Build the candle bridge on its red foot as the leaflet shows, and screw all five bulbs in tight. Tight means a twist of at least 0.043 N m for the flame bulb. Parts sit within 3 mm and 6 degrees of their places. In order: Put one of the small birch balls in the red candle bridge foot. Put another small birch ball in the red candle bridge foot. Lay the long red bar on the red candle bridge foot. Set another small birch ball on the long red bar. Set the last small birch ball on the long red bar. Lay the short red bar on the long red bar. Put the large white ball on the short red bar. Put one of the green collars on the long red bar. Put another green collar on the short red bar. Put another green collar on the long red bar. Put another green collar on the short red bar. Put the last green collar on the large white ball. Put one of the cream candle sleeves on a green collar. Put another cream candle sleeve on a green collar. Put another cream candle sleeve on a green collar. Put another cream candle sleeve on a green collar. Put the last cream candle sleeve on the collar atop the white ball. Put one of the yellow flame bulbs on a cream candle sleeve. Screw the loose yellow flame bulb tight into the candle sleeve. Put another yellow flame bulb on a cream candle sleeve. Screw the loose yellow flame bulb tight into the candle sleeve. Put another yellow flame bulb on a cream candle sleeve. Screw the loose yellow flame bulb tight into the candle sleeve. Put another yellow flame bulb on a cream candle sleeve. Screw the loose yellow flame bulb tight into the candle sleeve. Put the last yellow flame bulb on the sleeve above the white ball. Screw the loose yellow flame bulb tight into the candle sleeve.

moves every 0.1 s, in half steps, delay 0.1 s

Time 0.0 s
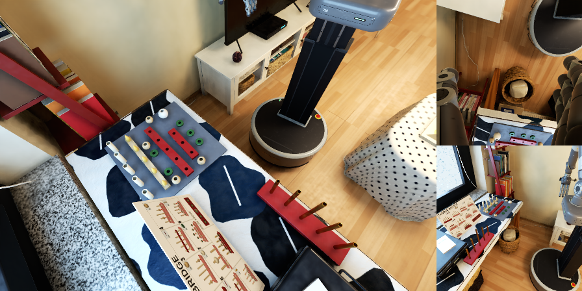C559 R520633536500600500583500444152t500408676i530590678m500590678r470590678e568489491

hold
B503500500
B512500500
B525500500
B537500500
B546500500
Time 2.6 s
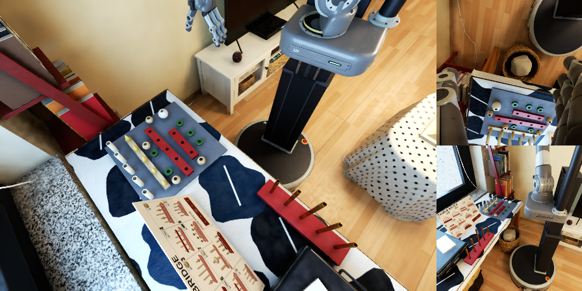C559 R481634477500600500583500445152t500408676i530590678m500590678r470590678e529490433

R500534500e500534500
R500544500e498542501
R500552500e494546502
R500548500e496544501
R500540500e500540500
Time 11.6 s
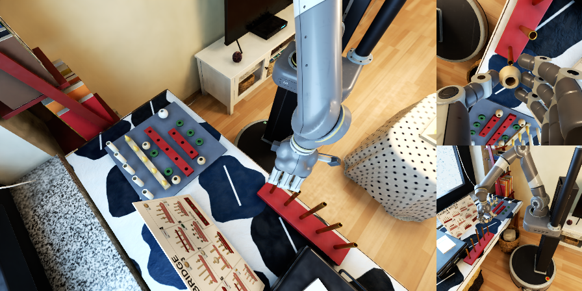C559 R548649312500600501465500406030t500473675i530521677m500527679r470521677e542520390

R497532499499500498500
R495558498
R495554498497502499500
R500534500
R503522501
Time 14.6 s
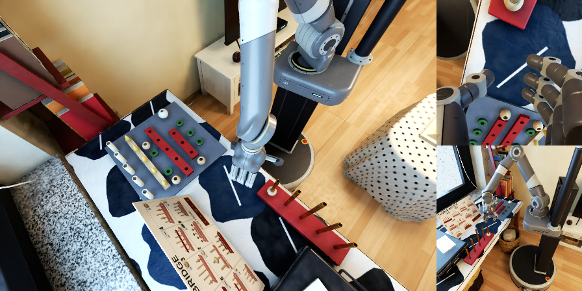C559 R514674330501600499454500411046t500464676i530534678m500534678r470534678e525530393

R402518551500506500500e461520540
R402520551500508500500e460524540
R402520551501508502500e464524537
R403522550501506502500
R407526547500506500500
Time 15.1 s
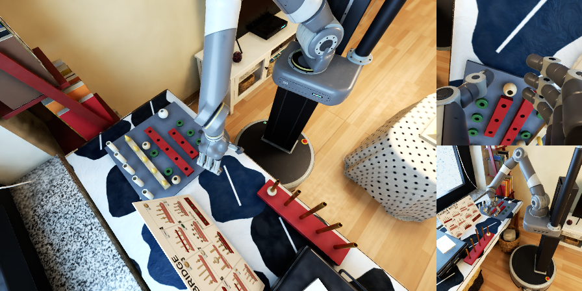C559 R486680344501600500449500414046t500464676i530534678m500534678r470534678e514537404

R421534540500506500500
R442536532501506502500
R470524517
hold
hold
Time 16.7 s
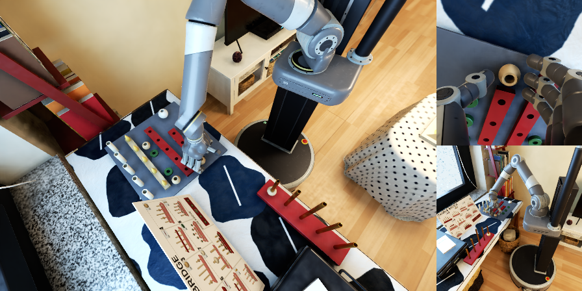C559 R476697349500600500446500416038t500468676i530530678m500530678r470530678e504550403

R501502502t500507500i500493500m500493500r500493500e498502501
Rt500502498i500501499m500499499r500501499
Rt500504497i500502499m500497498r500502499
Rt500505497i500501499r500501499
R500498500t500506499i500498500m500494499r500498500
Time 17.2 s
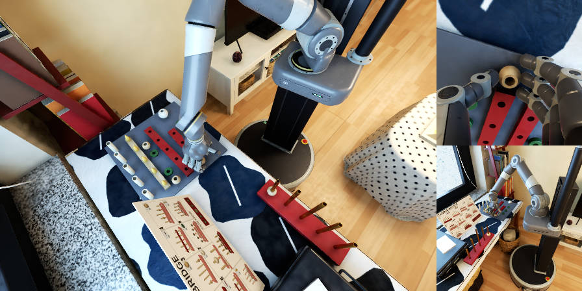C559 R476697349500600500446500416032t500473675i530524677m500528678r470524677e503550403

R500488500
R504474494500496500500
R523454470500478500500m500492498
R544436441500460500500t500505499i500499500r500499500
R559438423502452499500
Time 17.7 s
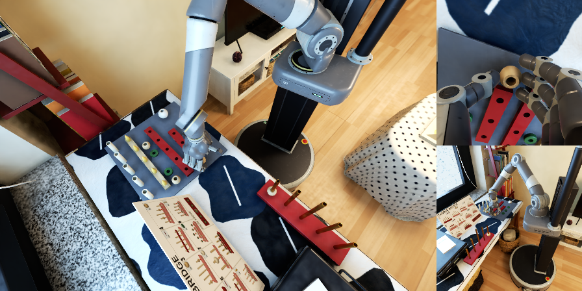C559 R479689344500600500456499410031t500474676i530522677m500528679r470522677e508544403

R564450414502452499500
R566458412500452500500e517494464
R567460411499452498500
R569462411499452498500
R569464409500452500500
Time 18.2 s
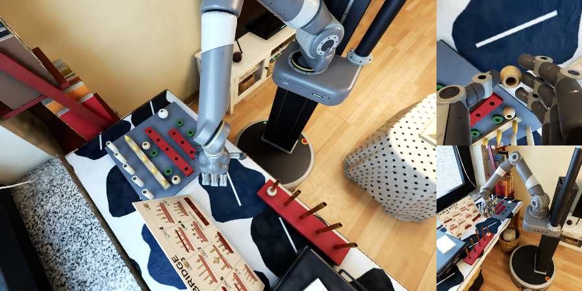C559 R499675318500600500506500400031t500474676i530522677m500528679r470522677e513541392

R572464412500452500500
R573464415500452500500e514508452
R577462419500452500500e515508454
R581462423499452498500
R587462430500452500500
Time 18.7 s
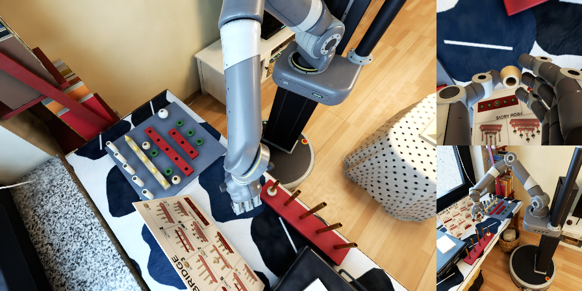C559 R518665297500600500547500412031t500474676i530522677m500528679r470522677e519543379

R589462435500452500500
R595462439500452500500
R598464447500452500500e530504459
R602462452500452500500i500499500m500491498r500499500e529504462
R602462458500452500500
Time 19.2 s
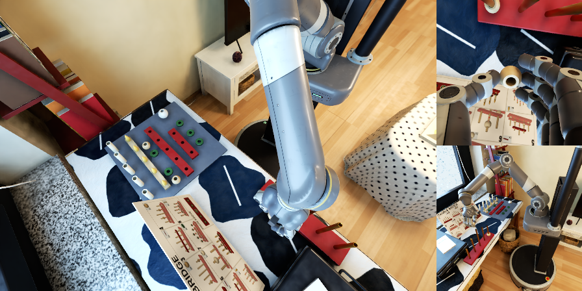C559 R547654279500600500585501447031t500474676i530522677m500528679r470522677e527543366

R605462461499452498500
R608464462499452498500
R606466463500452500500
R608468462498452501500e545512456
R610476462498452501500
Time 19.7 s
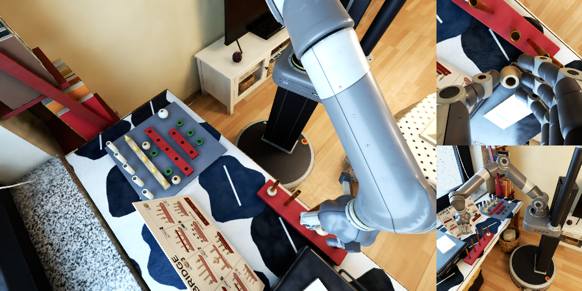C559 R577644269500600500600500491031t500474676i530521677m500528679r470521677e540544355

R604490464500454500500
R585516471499460498500
R559536480499466498500
R526530490500480500500
hold
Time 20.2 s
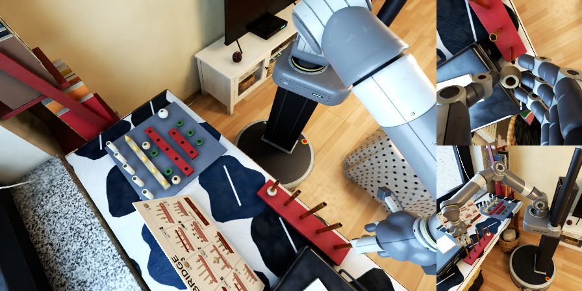C559 R596648262500600501597500524031t500474676i530521677m500528679r470521677e550551344

R501498502497500499500
hold
R498500501
hold
R500500500
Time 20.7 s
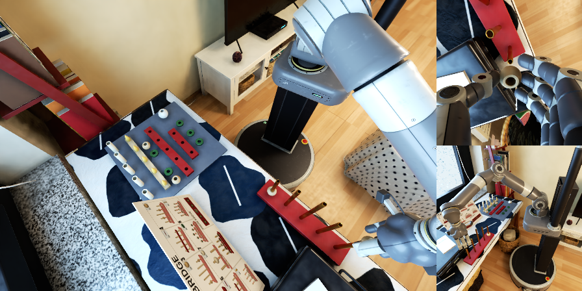C559 R596648262500600500597500525031t500474676i530521677m500528679r470521677e549550344

R500520500
R500556500e492530484
R500566500e491536480
R500546500
R501526502
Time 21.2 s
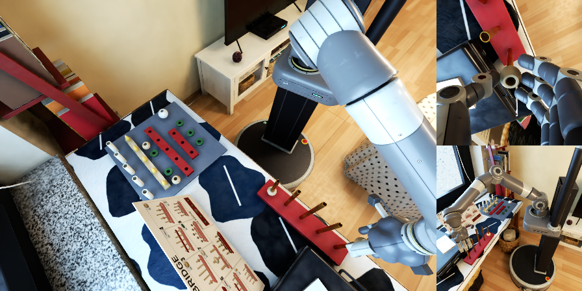C559 R596659262500600500597500525031t500474676i530521677m500528679r470521677e548556341

R501524502500500500500
R500540500
R498564501
R498580501
R500584500e496548478
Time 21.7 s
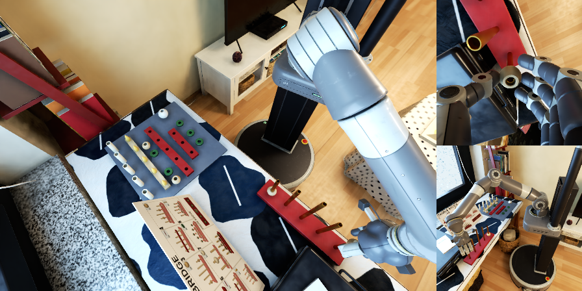C559 R596671262500600500597500525031t500474676i530521677m500528679r470521677e548563337

R500584500e496550478
R501584502m500490498e499550479
R500568500t500503500m500495499
R500536500t500501500m500501500
R498510501t500499500i500502500m500502500r500502500
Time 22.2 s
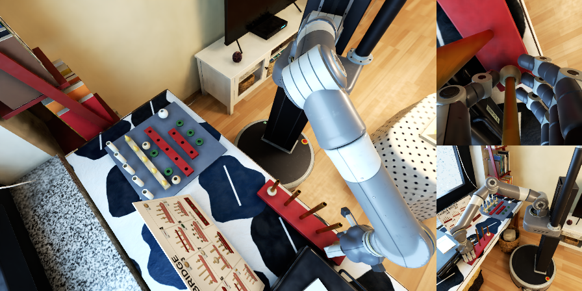C559 R597692262500600501597500525031t500473676i530521677m500528679r470521677e548574332

R499502503t500497500i500503500m500503500r500503500
Rt500496500i500505500m500503500r500505500
Rt500492499i500509500m500507499r500509500
Ri500509500m500503499r500509500
Rt500496500i500506501r500506501
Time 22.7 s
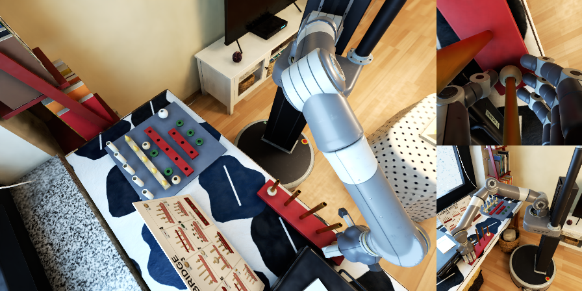C559 R596693262500600500597500525043t500468676i530528677m500534678r470528677e548574333

Rt500498500i500503501m500499500
R500472500i500502500r500502500
R500422500t500499500i500501500r500501500
R498384501
R497376503e497436531
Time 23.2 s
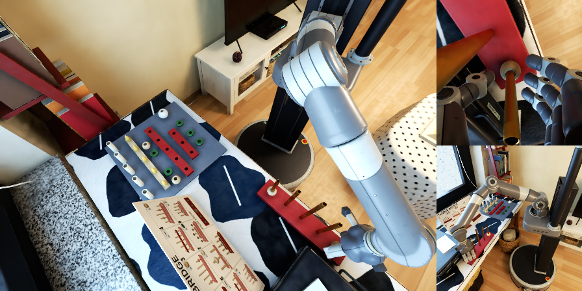C559 R596682262500600500597500525045t500465676i530533678m500534678r470533678e548565336

R487380505e492440535
R470386511e488438543
R448398521502520499500e480438550
R423422533502556499500e469442560
R404450540502582499500e463450563
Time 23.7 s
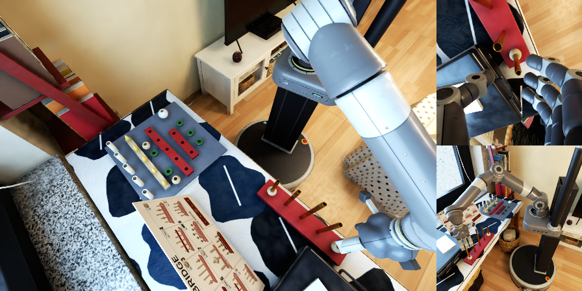C559 R588651265500600499599500513046t500464676i530533678m500534678r470533678e542548350

R393480546502590499500e461460563
R389500547502590499500e462470559
R388514548502590499500e464476554
R388518548502590499500e469480550
R388520548503588501500e472484546
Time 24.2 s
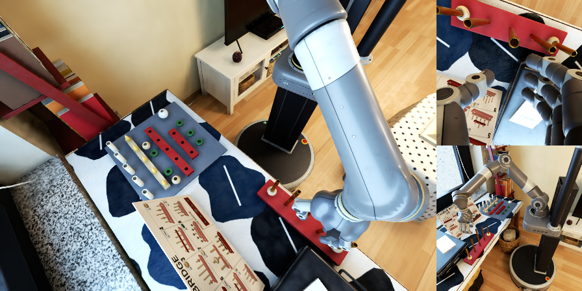C559 R558649278500600499575499433046t500464676i530533678m500534678r470533678e532539367

R389520547501588502500
R389520545500588500500
R389520547500588500500
R389520547500590500500
R391518546500590500500e479500531
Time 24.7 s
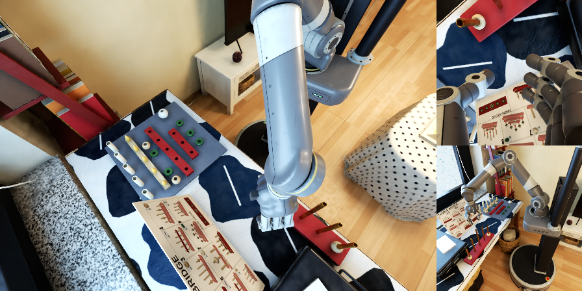C559 R527654291500600500498500400046t500464676i530533678m500534678r470533678e526536377

R391518551500588500500e479502529
R392520555501588502500e484500527
R398520559501588502500
R399520563501588502500
R402520568501588502500
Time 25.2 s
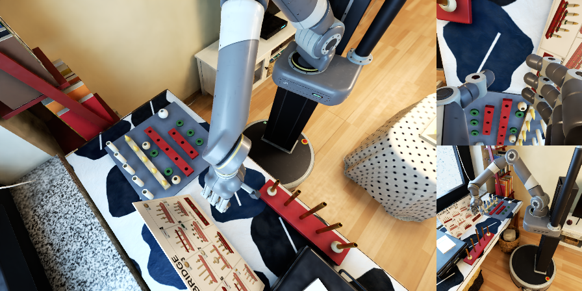C559 R497660306500600500423500437046t500464676i530533678m500534678r470533678e522536385

R405520571498588501500
R406520575498588501500e483504528
R410518580501588502500e482506526
R413520583501588502500e483506523
R416520584501588502500e484508519
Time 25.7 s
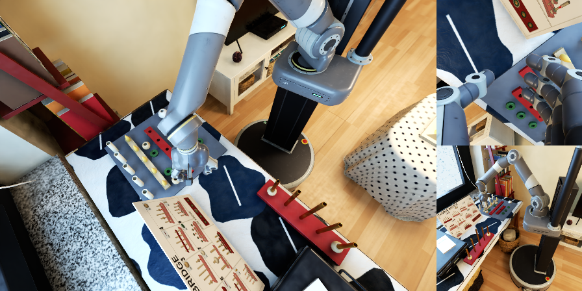C559 R471665326500600500402500518046t500464676i530533678m500534678r470533678e517537392

R419520585501588502500e481512518
R416520584501588502500
R417520586500588500500
R417520586500588500500
R417520586501588502500
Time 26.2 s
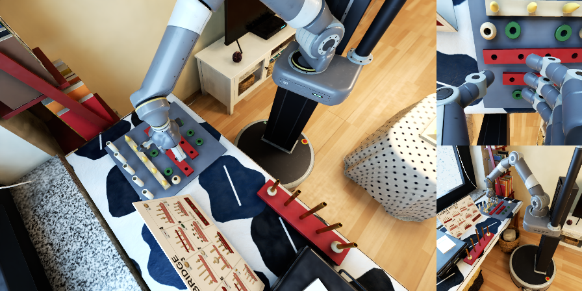C559 R445672353500600501457499590046t500464676i530533678m500534678r470533678e510543396

R416520584501588502500e471534513
R416520584501588502500e467540514
R417522586501588502500e466546512
R418526584501588502500e464554511
R427532574501582502500e464558511
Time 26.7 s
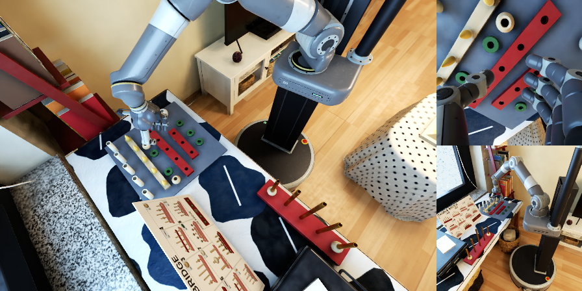C559 R424677374501600501533499595046t500464676i530533678m500534678r470533678e501556399

R441540560501570502500
R461534540501548502500
R483516517501522502500
hold
hold
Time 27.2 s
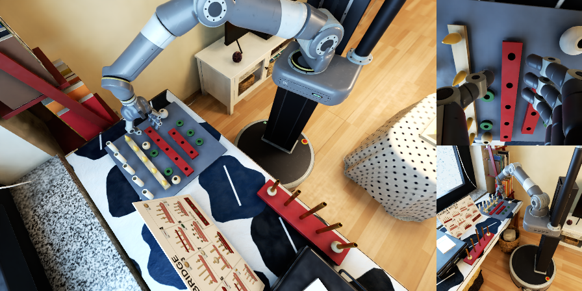C559 R413685385501600501572498569046t500464676i530533678m500534678r470533678e496565401

hold
hold
R503540501
R505576502
R503570501
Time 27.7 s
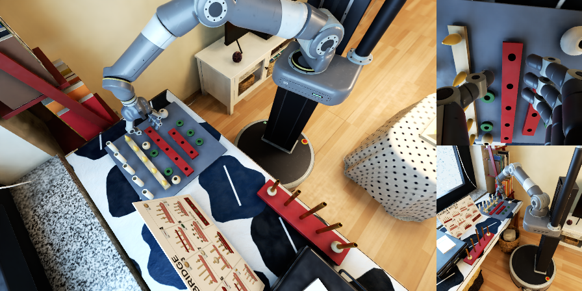C559 R413690386501600501572498570046t500464676i530533678m500534678r470533678e494570400

R500538500t500504500i500496500m500496500r500496500
R503514501t500512500i500488500m500488500r500488500
R501508502
R500504500t500507498i500497499m500496499r500496499
Rt500516494i500494497m500493497r500493497
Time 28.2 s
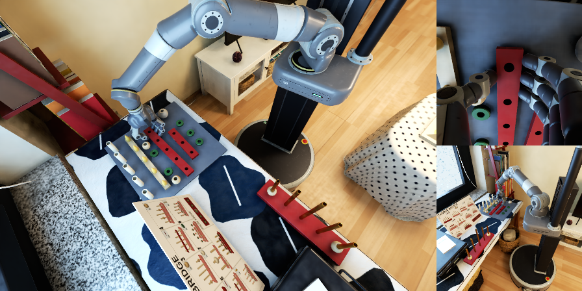C559 R413698386501600501571499570034t500470677i530526679m500527679r470527679e493573400

Rt500526489i500488495m500488495r500487495
Rt500527488i500487495m500486495r500486495
Rt500528489i500485496m500485495r500484495
hold
hold
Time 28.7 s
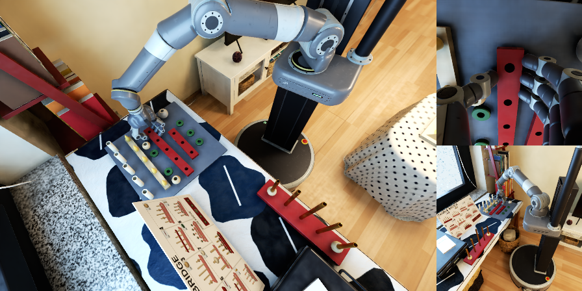C559 R413698386501600501572499570032t500472675i530526678m500527678r470527678e493573400

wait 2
R500494500
R500484500
R500470500
R502464499
R500474500
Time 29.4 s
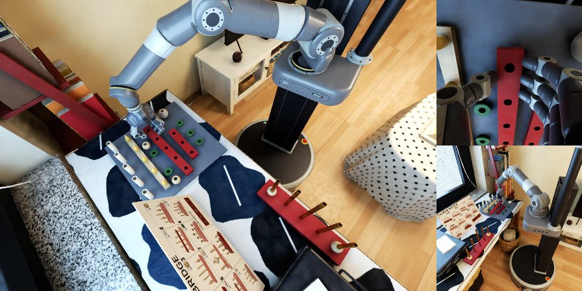C559 R413693386500600501572499570032t500472675i530526678m500527678r470527678e494569400

hold
R500498500
hold
R504492499
R518460491e514462503
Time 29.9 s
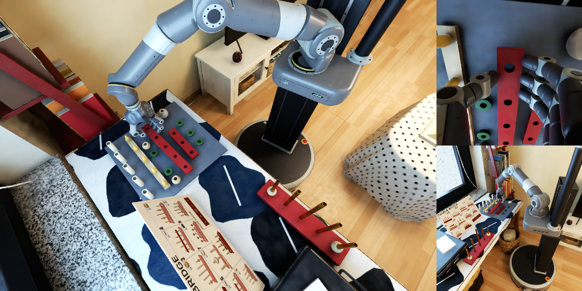C559 R414691386501600501572499570032t500472675i530526678m500527678r470527678e495568399

R537426480e532430499
R558420468e545418490
R574436458e549422484
R583450452e551428481
R586456451500500496500e553436481
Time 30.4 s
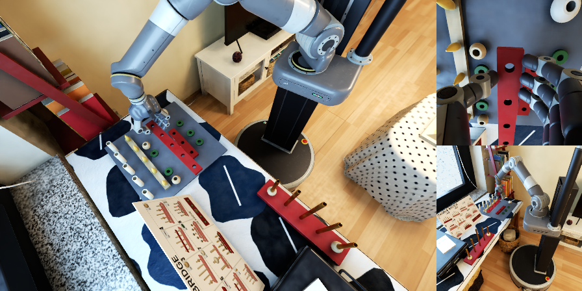C559 R430674376500600501572499570032t500472675i530526678m500527678r470527678e507546397

R588462450e553442483
R588466449e553448483
R588466450e556450484
R588466450e556454486
R588466450e557458487
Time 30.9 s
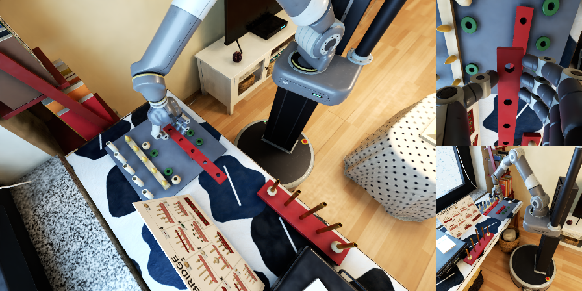C559 R457663361501600501572499570032t500472675i530526678m500527678r470527678e524531392

R588466450e556460490
R588466450e555464493
R588466450e556468494
R588468450e554470497
R588468450e552472498
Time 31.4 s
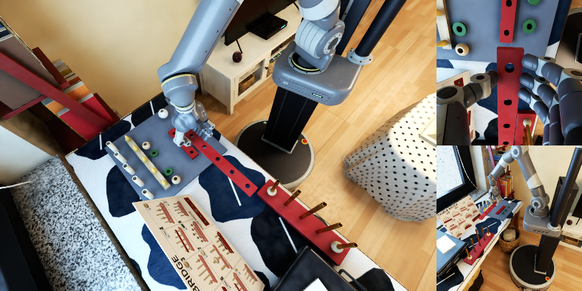C559 R479655349501600501572498570032t500472675i530526678m500527678r470527678e540521390

R588466450e551476500
R586466451
R586466451
R585468452
R574472458500500496500
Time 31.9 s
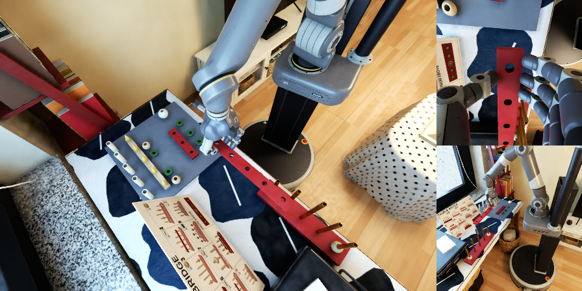C559 R503645336501600501572498570032t500472675i530526678m500527678r470527678e555514391

R560478465
R551480471
R548480474e536494493
R546482475e544494486
R546484475e542496487
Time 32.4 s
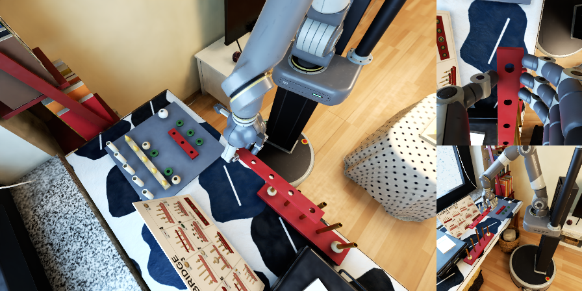C559 R520639327502600502572497570032t500472675i530526678m500527678r470527678e565512390

R542484476e539496490
R540484477e539498490
R542484476e539498490
R542484476e541498489
R540484477e541500489
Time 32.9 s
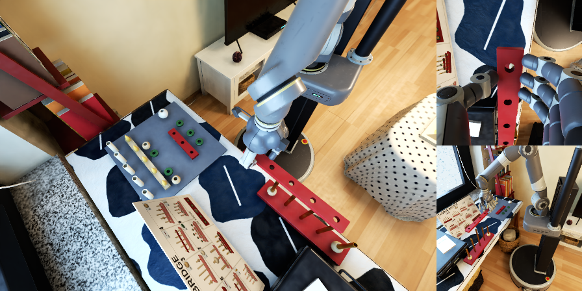C559 R530636321502600502572497570032t500472675i530526678m500527678r470527678e576512387

R542486476e539502490
R546486475e541502489
R548486474e545504488
R549486471e545506488
R551494471499500498500e545510483
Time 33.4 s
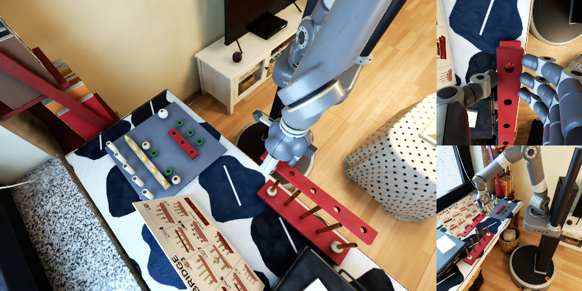C559 R543632313502600502572497570032t500472675i530526678m500527678r470527678e588513384

R553506470e549512478
R539508479e536510482
R518502491e513504495
hold
hold
